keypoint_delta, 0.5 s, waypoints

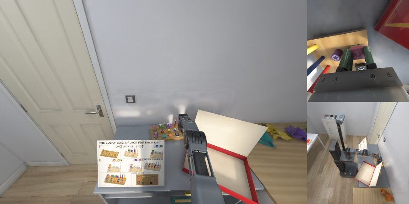R 282 751 658, 18 98 4, 16 1 -99, 32. Base. Camera 808, 0 53 85, 100 0 0

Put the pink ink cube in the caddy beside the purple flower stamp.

R500506500501500495499500505 B500500500
